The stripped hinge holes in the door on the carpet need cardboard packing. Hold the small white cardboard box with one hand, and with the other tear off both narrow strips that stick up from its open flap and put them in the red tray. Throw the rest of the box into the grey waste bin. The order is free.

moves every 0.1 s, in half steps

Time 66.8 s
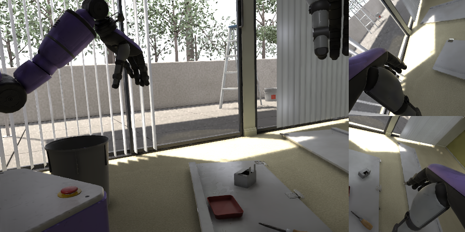C507 R594485425500600500551500586168t526482716i537682718m507683719r478684713l451681680e585446278 L449501559500600500449500414168t526518716i537318718m507317719r478316713l451319680e346501490

R498498498 L498498498
R500506496 L498508498e509512491
R500524496e503526514 L500524498e522534480
R498538496e507532513 L500538498e530550476
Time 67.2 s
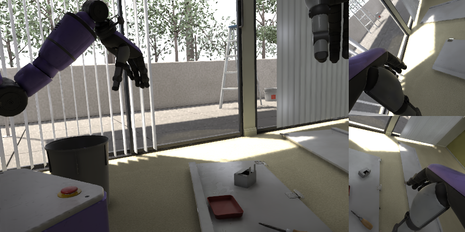C507 R594487425500600500551500586168t526481716i537682718m507683719r478684713l451681680e585447277 L449503559500600500449500414168t526518716i537318718m507317719r478316713l451319680e348504488

R498532498e507532513 L498532498e534550479
R500508496e507520513 L500506500e533530483
R502490496e505510514 L502486502e527508488
hold
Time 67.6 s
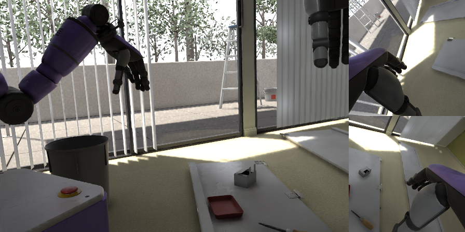C507 R594490425500600500551500586168t526481716i537682718m507683719r478684713l451681680e586448277 L449506560501600500449500414168t526518716i537318718m507317719r478316713l451319680e354512484

hold
hold
hold
R498502504502498498500t500508501i500492501m500492500r500492500l500494503 Lt500492501i500508501m500508500r500508500l500506503
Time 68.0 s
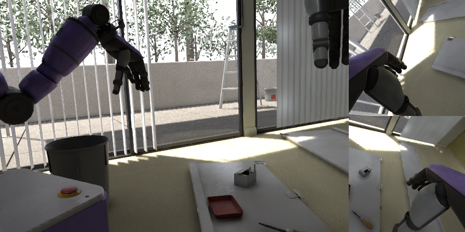C507 R594491425500600500551500586168t526482716i537682718m507683719r478684713l451681680e586448277 L449507560500600500449500414168t526518716i537318718m507317719r478316713l451319680e355512484

R497510514502496498500t500511501i500488501m500488500r500488500l500491505 Lt500489501i500512501m500512500r500512500l500509505
R496520528502492498500t500512501i500487500m500488500r500488500l500493504 Lt500488501i500513500m500512500r500512500l500507504
R493526542504488498500t500513500i500489500m500488500r500488500l501495502 Lt500487500i500511500m500512500r500512500l500505502
R492534556506486496500t500513500i500488500m500488500r500488500l501491504 Lt500487500i500512500m500512500r500512500l501509504
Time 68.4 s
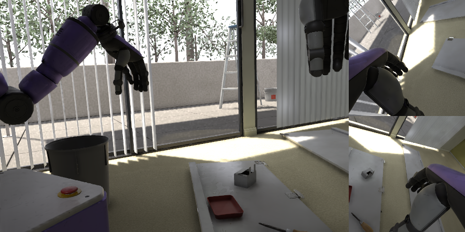C507 R593496433501600501544499590140t526499718i537665719m507667719r478667713l452668686e586454282 L449507559500600500449500414141t527501718i537335719m507334719r478333713l452332686e355512484

R491540565508484495500t500512500i500488500m500488500r500488500l500489505 Lt500488500i500512500m500512500r500512500l500511505
R489542569510482495500t500512500i500489500m500488500r500488500l499487504 Lt500488500i500512500m500512500r500512500l500513504
R488542571513482493500t500512500i500488500m500488500r500488500l500489502 Lt500488500i500512500m500512500r500512500
R490542571513484493500t500511500i500488500m500488500r500488500l500489501 Lt500489500i500512500m500512500r500512500l500511501
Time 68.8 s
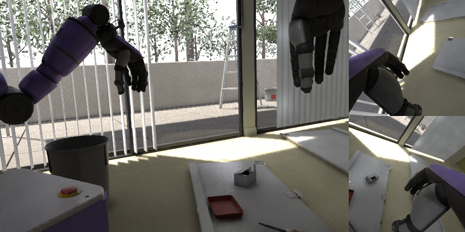C507 R591506449504600505531494595109t526514718i537649719m507651719r478651713l452652691e585466294 L449507559500600500449500414109t527486718i537352719m507349719r478349713l452347691e355512484

R490544573515484493500t500510500i500488500m500488500r500488500l500489500 Lt500490500i500512500m500512500r500512500l500511500
R490544573514482495500t500510500i500488500m500488500r500488500l500488500 Lt500490500i500505500m500512500r500511500l499510500
R490544571514482495500t500510500i500488500m500488500r500488500l500489500 Lt500492500i500505500m500505500r500505500l500503500
R490542571515484493500t500509500i500488500m500488500r500488500l500489500 Lt500498500i500504500m500504500r500504500l500502500
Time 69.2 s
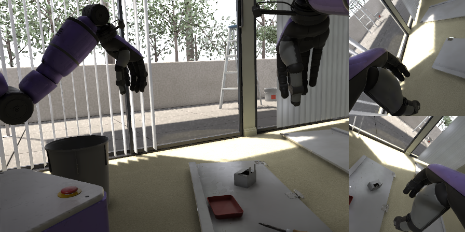C507 R590515464506599510519489598085t526525718i537635719m507637719r478638713l452639691e582476305 L449507560500600500449500414089t527475718i537360719m507361719r478360713l452358691e355512484

R488542571513484493500t500509500i500488500m500488500r500488500l500489500 Lt500502500i500501500m500501500
R488542571513482493500t500509500i500488500m500488500r500488500l500489500 Lt500498500i500502500m500503500
R490544571514482495500t500510500i500488500m500488500r500488500l500489500 Lt500498500i500501500m500501500
R491544569514484495500t500510500i500488500m500488500r500488500l500488500 Lt500495500i500503500m500501500
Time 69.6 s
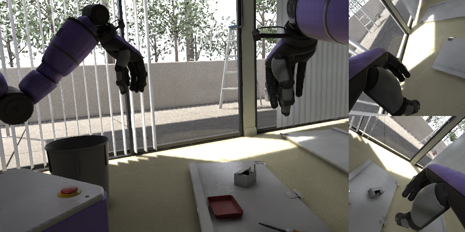C507 R588526482508598517502483599054t526538718i537618720m507620719r478620713l452622691e579483317 L449507559500600500449500414085t527474718i537363719m507363719r478362713l452359691e354512484

R493544570512484495500t500510500i500488500m500488500r500488500l500488500 Lt500499500i500501500
R490544571513484493500t500511500i500487500m500488500r500488500l500488500
R492544572515484493500t500511500i500494500m500489500r500494500l500494500 Li500499500
R490544571514484495500t500511500i500495500m500495500r500495500l500495500
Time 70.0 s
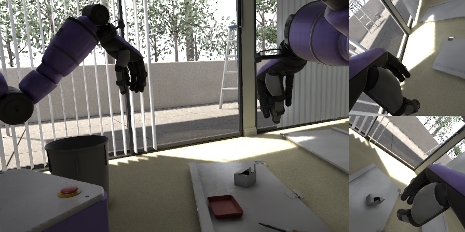C507 R586536499508597523488478597027t527551718i537605720m507605720r478608713l451610691e576487329 L449507559500600500449500414083t527473718i536364719m507363719r478362713l452359691e354512484

R493544570512484495500t500511500m500497500r500496500
R492542572513484493500t500502499i500496499m500498499
R493544570513484493500t500502500i500499500m500499500
R493544570513486493500t500503499i500498499m500499499
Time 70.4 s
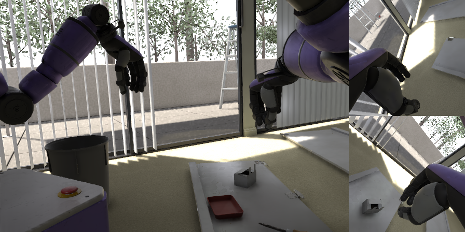C507 R584546515508595529473474593019t527557717i537602719m507603719r478604713l451608691e572490343 L449507559500600500449500414084t527473718i537363719m507363719r478362713l452359691e354512484

R493544570512486495500t501510498i500496499m500498499
R491546567510486495500t500501500i500501500m499500500
R493552564511486493500t500503499i500499500m500499500 Lm500499500
R494562554511490493500t499497502i500503501m500501501
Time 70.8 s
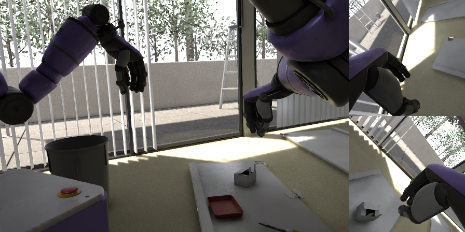C507 R582558531506593536460470587013t527562716i537601719m507602719r478604713l451608691e566491360 L449507559500600500449500414084t527473718i537363719m507363719r478362713l452359691e354512484

R497572544508494495500t500502500i500499500m501500500
R496578528506496496500t499498501i500502500m500501500
R497580516504498496500
R500572506
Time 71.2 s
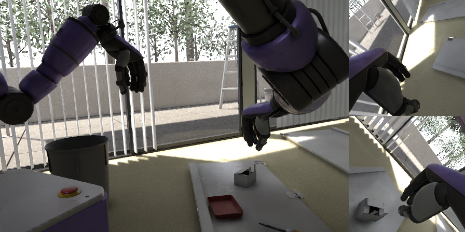C507 R581575537505592538456468584015t526561717i537603719m507603719r478604713l451608691e557495372 L449507559500600500449500414084t527473718i537363719m507363719r478362713l452359691e354512484

R500558500
R500540496
R500524496
R498510498
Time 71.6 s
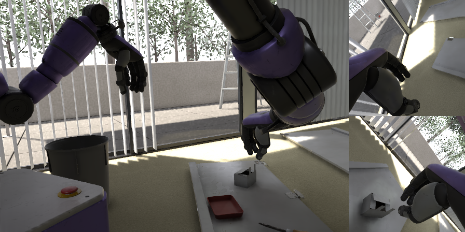C507 R581583537506592539456467584016t526561718i537603719m507603719r478604713l451608691e552497375 L449507560500600500449500414084t527473718i537363719m507363719r478362713l452359691e355512484

hold
hold
hold
hold
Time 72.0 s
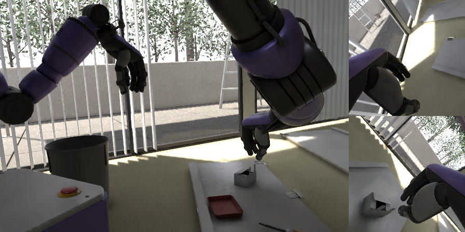C507 R581583537507592539456468584016t526561718i537603719m507603719r478604713l451608691e552497375 L449507559500600500449500414084t527473718i537363719m507363719r478362713l452359691e355512484

L498498498
R500494496 L498496498
hold
R500494498
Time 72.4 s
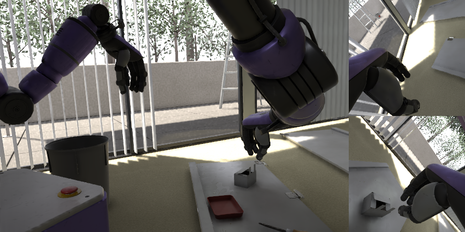C507 R582583537507592539456468584016t526561718i537603719m507603719r478604713l451608691e553497374 L449507559500600500449500414084t527473718i537363719m507363719r478362713l452359691e355512484

hold
hold
R500506498
R500518498
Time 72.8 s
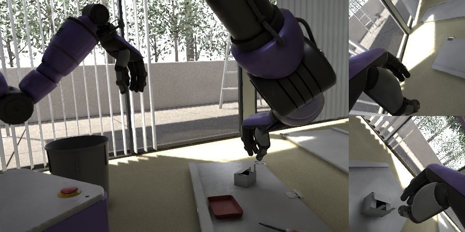C507 R582584537507592539456468584016t526561718i537603719m507603719r478604713l451608691e552497375 L449506559500600500449500414084t527473718i537363719m507363719r478362713l452359691e355512484

R498530496500498500500
R498532498
R498528500
R498522498
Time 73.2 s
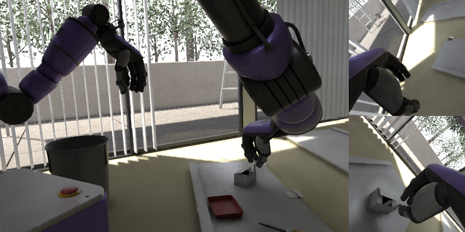C507 R582592537506592539456467583016t526561718i537603719m507603719r478604713l451608691e549498379 L449507559500600500449500414084t527473718i537363719m507363719r478362713l452359691e355512484

R498518498
R498514498
R498506498
R500498496
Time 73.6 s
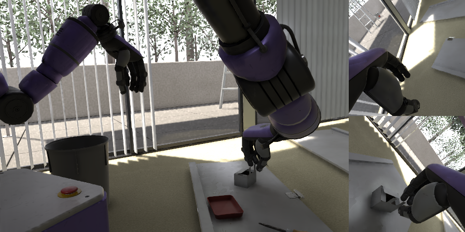C507 R581595537506592539456468583016t526561718i537603719m507603719r478604713l451608691e547498381 L449507559500600500449500414084t527473718i537363719m507363719r478362713l452359691e355512484

hold
Rt500504500i500497500m500497500r500496500l500495500
Rt500505500i500496500m500496500r500495500l500494500
Rm500496500r500495500l501494500
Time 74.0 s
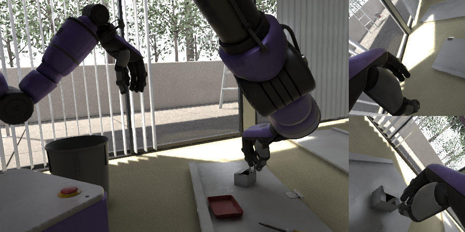C507 R581595537506592539456468584011t526564718i537601719m507601719r478601713l451603691e547498381 L449507559500600500449500414084t527473718i537363719m507363719r478362713l452359691e355512484

Rt500504500i500496500m500496500r500495500l501494500
Rt500504500i500496500m500496500r500495500l500494500
Rt500504500i500496500m500496500r500495500
Rt500504500i500496500m500496500r500496500
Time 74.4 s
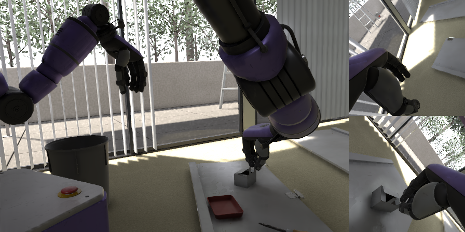C507 R581595537506592539456468584000t526569718i537595719m507595719r478594713l451596691e547498381 L449507559500600500449500414084t527473718i537363719m507363719r478362713l452359691e355512484

Rt500504500i500496500m500496500
Rt500501500i500499500m500501500
Rt500506498i500498499m500500499r500497500l500497500
Rt501511496i500495498m500499499
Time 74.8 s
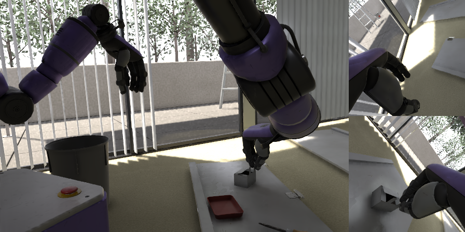C507 R581595537506592539456468584000t526571718i537594719m507594719r478592713l451595691e547498381 L449507559500600500449500414084t527473718i537363719m507363719r478362713l452359691e355512484

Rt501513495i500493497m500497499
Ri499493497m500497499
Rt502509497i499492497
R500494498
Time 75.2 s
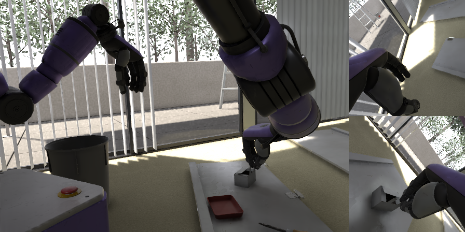C507 R581595537506592539456468584000t526575716i537594719m507591718r478589713l451593691e547498381 L449507559500600500449500414084t527473718i537363719m507363719r478362713l452359691e355512484

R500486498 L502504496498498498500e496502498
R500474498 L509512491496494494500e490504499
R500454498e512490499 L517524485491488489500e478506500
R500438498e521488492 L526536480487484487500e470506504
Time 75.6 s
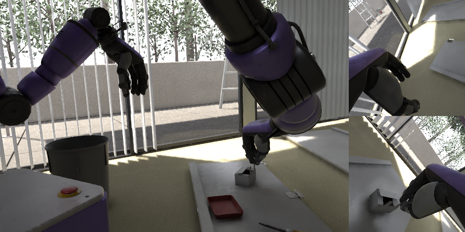C507 R581591537507592539456468584000t525576716i537593719m507591718r478589713l451593691e550498378 L452510557504600496453499412084t527473718i537363719m507363719r478362713l452359691e352512484

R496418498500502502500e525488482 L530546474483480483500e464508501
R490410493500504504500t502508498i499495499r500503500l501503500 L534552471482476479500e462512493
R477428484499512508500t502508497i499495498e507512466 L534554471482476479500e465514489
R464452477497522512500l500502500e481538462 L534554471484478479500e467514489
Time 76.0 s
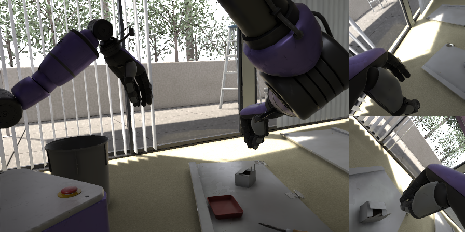C507 R578572535507593537464468588000t525576716i536593719m507592718r478592713l452596691e557497367 L461522550521596484470491405084t527473718i537363719m507363719r478362713l452359691e345514484

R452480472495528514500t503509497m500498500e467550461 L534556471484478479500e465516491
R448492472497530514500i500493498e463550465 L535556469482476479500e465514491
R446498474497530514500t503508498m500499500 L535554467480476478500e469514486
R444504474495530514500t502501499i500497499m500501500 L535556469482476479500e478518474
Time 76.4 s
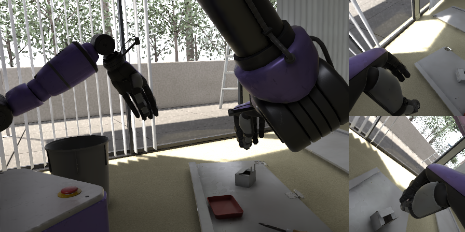C507 R567571528506594532490468594000t525576716i537593719m507591718r478592713l452595691e550508356 L470534543539589476485480403084t527473718i537363719m507363719r478362713l452359691e338517482

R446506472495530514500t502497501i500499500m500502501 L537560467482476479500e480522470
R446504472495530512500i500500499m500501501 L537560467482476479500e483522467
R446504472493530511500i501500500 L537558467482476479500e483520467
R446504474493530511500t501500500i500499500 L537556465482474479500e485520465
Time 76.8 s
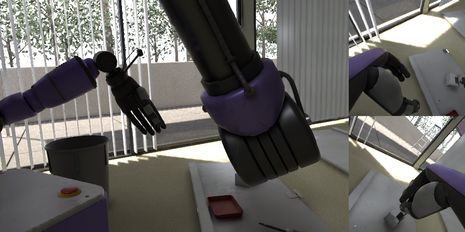C507 R557571523503596529513471595000t525573717i537594719m507593719r478592713l452595691e534520350 L479546537554579472497469405084t527473718i537363719m507363719r478362713l452359691e334521475

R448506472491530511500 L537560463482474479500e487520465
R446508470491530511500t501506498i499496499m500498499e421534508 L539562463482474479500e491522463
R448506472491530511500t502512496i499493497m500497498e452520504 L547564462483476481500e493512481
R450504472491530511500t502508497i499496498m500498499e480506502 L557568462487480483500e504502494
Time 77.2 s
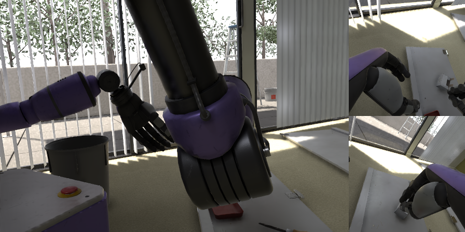C507 R546572516500597525539477589000t525574716i537593719m507591718r478592713l452595691e518528348 L490559529571565473508455411084t527473718i537363719m507363719r478362713l452359691e331525469

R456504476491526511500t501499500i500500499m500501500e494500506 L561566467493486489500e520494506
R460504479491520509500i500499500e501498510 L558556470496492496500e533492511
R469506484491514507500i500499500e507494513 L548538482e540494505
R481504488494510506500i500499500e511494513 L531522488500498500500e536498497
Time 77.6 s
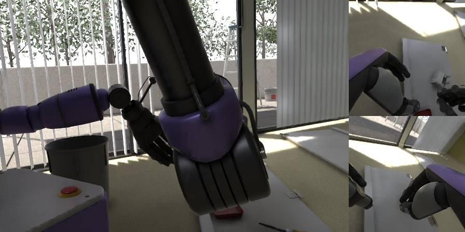C507 R537573511498597522557483581000t525573716i537593719m507592718r478592713l452595691e516529346 L503572523576560475511450414084t527473718i537363719m507363719r478362713l452359691e336524470

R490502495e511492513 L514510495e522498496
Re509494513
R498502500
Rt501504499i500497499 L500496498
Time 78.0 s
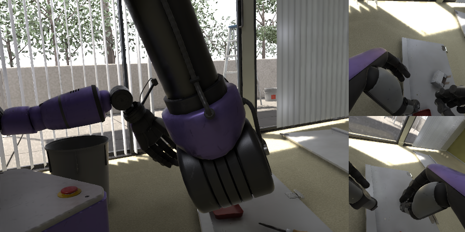C507 R537573510497598521557485580000t525573716i537594719m507592718r478592713l452595691e518528347 L504573522576560475511450414084t527473718i537363719m507363719r478362713l452359691e337524470

Rt502510498i499494498m500498500
Rt502508498i499495498
R502498500t501504499i499497499m501500500
R506498502500496498500t501497500i500501500m500504500r500504500l500504500
